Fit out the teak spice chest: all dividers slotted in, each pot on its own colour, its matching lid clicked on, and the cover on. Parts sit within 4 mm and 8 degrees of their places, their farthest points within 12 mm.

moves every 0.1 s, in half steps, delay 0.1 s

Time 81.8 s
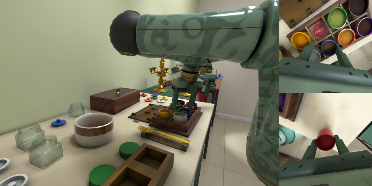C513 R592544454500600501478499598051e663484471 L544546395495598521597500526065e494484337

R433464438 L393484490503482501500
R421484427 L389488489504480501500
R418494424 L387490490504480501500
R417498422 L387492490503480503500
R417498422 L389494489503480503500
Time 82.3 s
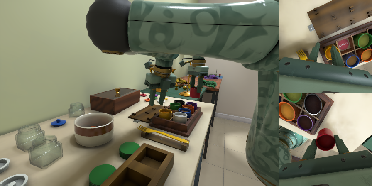C513 R573537437501600501478499598051e640475469 L515542393491597523591499542034e489484317

R418496424 L389496489503480503500
R416496425 L389496489503480503500
R415496423 L389496489503482503500
R417498422e406506441 L387496490503482503500
R418500426 L387498490503480503500
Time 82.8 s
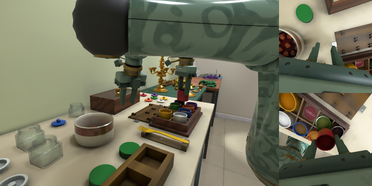C513 R550536417501600501478499598051e612472458 L485541390485596523582499557034e488486306

R425504434 L387498490503480503500
R446510453 L387500490503480503500
R470518474 L389502491501480504500
R488514489 L391504490502480506500
L389506491504480505500
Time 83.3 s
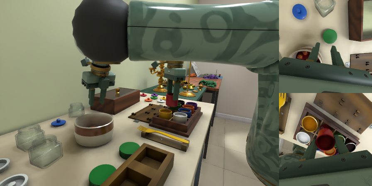C513 R536539404500600501478499598051e595475445 L455542387480596521571499571034e488489306

L389510491504480505500
L392516492501482504500
L394524493502482506500
L403536495502482506500
L433544495501486504500
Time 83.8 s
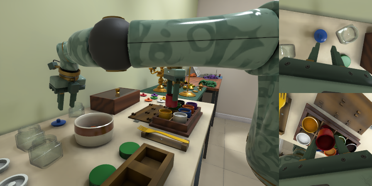C513 R536539404500600501478499598051e595475445 L426547385474595520557499582034e489492318

L466544499501492504500
L486526503
L497508503
hold
hold
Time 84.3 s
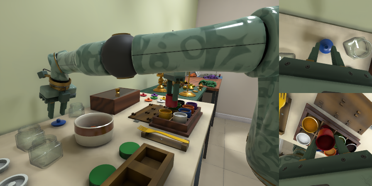C513 R536539404500600501478499598051e595475445 L419554384471594519553499585034e492497329

hold
hold
L503498501
hold
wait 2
R502510499
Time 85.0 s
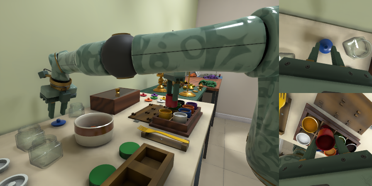C513 R536539404500600501478499598051e595475445 L419554384471594519553499585034e492497329

R500522500
R500530500
R502532499
R502530499
R502530499
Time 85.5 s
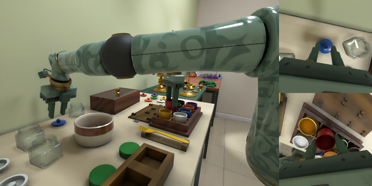C513 R536546404500600501478499598051e595479445 L419554384471594519553499585034e492497329

R500532500
R499530498
R502522499
R502512499500500500514
hold
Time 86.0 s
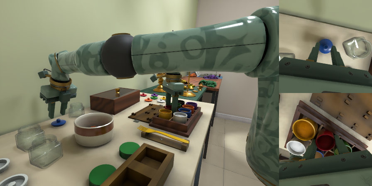C513 R536553404500600501478499597051e594484445 L419554384471594519553499585034e492497329

hold
hold
R502496499
R501478502
R501460510
R501458540
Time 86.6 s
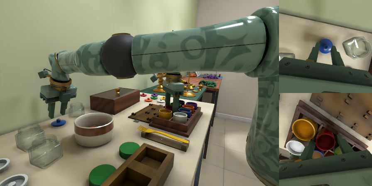C513 R536552405500600501478499598065e594484445 L419554384471594519553499585034e491497329

R501466571500500500468
R500480595
R498492608
R500500612
R500502612
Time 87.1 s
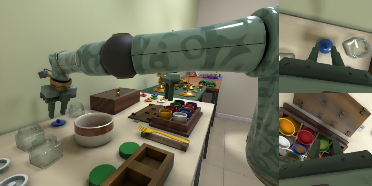C513 R536545424500600501478499598033e602481452 L419554384471594519553499585034e491497329

R500504614
R500506612
R500510614
R499514610
R498520608503500501500
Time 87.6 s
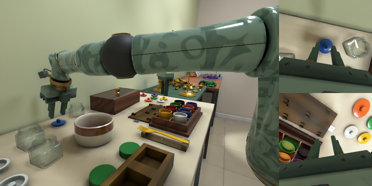C513 R536546454501600500478500598033e608486458 L419554384471594519553499585034e491497329

R498526602
R500534574
R499536542
R499524517
hold
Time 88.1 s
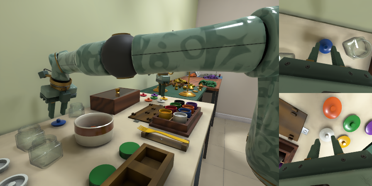C513 R537554476501600500478500597033e606493456 L419554385471594519553499585034e491497329

hold
hold
R501512497
R501524497
R503528497
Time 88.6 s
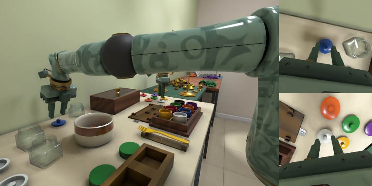C513 R536556476500600501478499598033e606494456 L419554384471594519553499585034e492497329

R501522497
R502514499
R500506500
hold
hold
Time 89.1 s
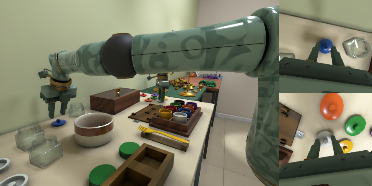C513 R537561476501600501478499597033e605497455 L419554384471594519553499585034e491497329

R501498497500500500466
hold
hold
hold
R500496500
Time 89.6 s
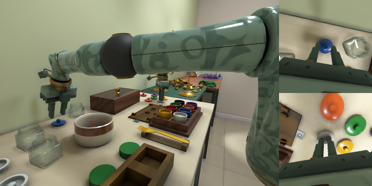C513 R537561476501600501478499597012e605497455 L419554384471594519553499585034e492497329

R502476499
R503452495
R502426482
R502416463
R504428437e514450510
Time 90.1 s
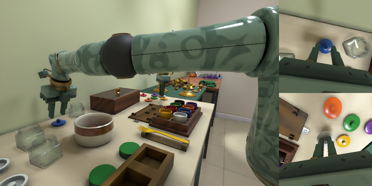C513 R537550474500600502478498598012e607493457 L419554384471594519553499585034e492497329

R507452413
R509474400
R509488394
R508494392
R508496392
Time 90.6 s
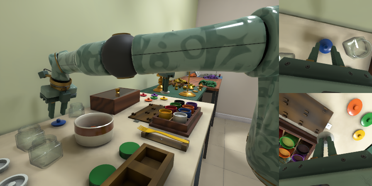C513 R538541450500600502478498598012e610483459 L419554384471594519553499585034e492497329

R506494392
R508494392
R509494394
R507494394
R507494394
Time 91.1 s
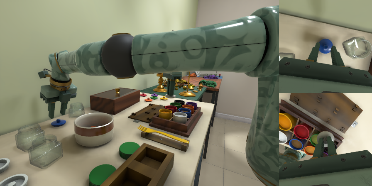C513 R539540422500600502478498598012e604478454 L419554384471594519553499585034e492497329

R507492394
R507492396
R507494396
R507498401
R505500410
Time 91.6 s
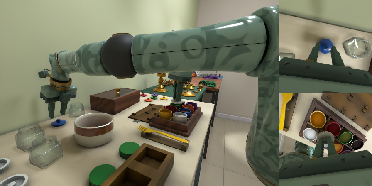C513 R540538395500600502478498598012e594473443 L419554384471594519553499585034e492497329

R504508437
R504516467
R503512489
R501504497
hold
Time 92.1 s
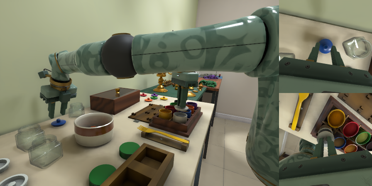C513 R540541383500600501478499598012e588473435 L419554385471594519553499585034e492497329

hold
R500512500
R498524501
R498526501
R500522500
R502518499
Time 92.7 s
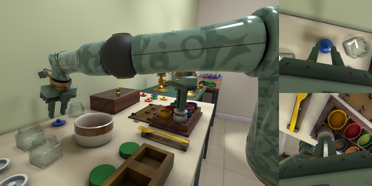C513 R540545383500600501478499597012e588476435 L419554384471594519553499585034e492497329

R502516499
R502518499
R502524499
R502526499
R502518499
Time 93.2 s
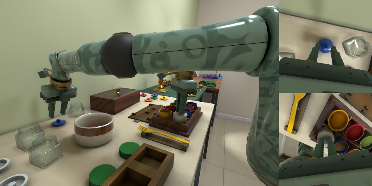C513 R540548383499600501478498597013e587478435 L419554384471594519553499585034e492497329

R502496499
R500476500
R500470500 L500496500
hold
hold
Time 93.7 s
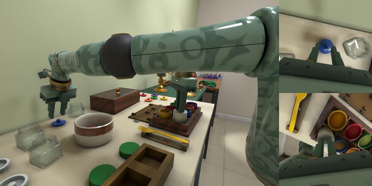C513 R540545383500600501478499597012e588476435 L419554384471594519553499585034e492497329

hold
hold
hold
R502508499 L503512503
R502518499 L504526505
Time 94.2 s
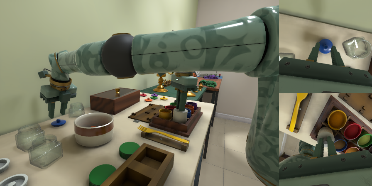C513 R540544383500600501478499597012e588475435 L419554384471594519553499585034e492497329

R502520499 L503530503
R502514499500500500522 L503522501
R501506497 L502512499
R502498499 L502506499500500500466
R501480504500502500500
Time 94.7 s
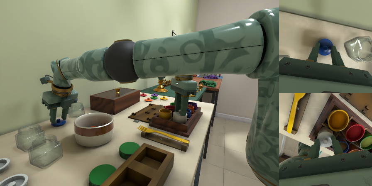C513 R540548383500600501478499597034e587478435 L419560385471594519553499585034e493500331

R500460513500504500500
R502460544500510500500
R503470579500516500500
R503484602500522500500
R503494611500524500500
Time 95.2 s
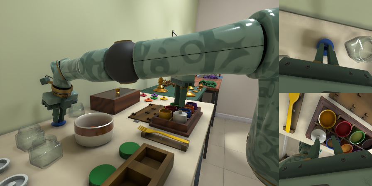C513 R540541392500600501485499599034e592473441 L419561385471594519553499585012e493500332

R504504613500524500500
R502508613500522500500 L501494497
R502510613502522499500 L502474499
R502512613502524499500 L504448499
R503516611502524499500 L517422501500502500500e485458463
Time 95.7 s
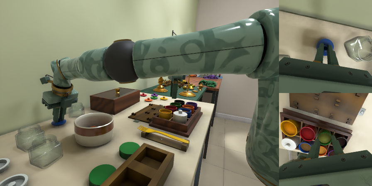C513 R541541422500600501506499600034e605474454 L419559385471594519553499585012e492499330

R503516611500522500500 L533408504500504500500
R503516611500522500500 L558416504499504498500
R503516611503524501500 L580434505501506497500
R503516609503524501500 L597462507501506497500
R501516609502522499500 L606484509499506498500
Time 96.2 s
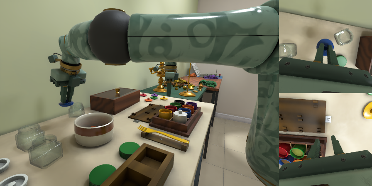C513 R542546452501600501527499596034e613480460 L431539386471594520556500583012e489489316

R502520611500522500500 L613496509499506498500
R502520611501522502500 L613500509499506498500
R500520608503522501500 L613500510499506498500e501486478
R500520599503520501500 L613498510499506498500
R500520574503516501500 L613500509499506498500
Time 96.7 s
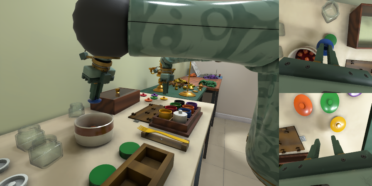C513 R544551481501600500546499589034e612487460 L459536388472594521560500580012e488486306

R499518542503510501500 L613500509499506498500
R499512517 L613500509499508498500
L613498509499508498500
L611500509499506498500
L613500510499506498500
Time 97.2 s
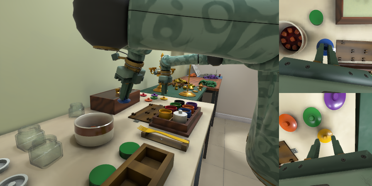C513 R544555492501600501553499585034e607492457 L488536390474594522565500576012e489483307

L613500510499506498500
L613500509499506498500
L611498509499506498500
L611498509500506500500
L611500509500508500500
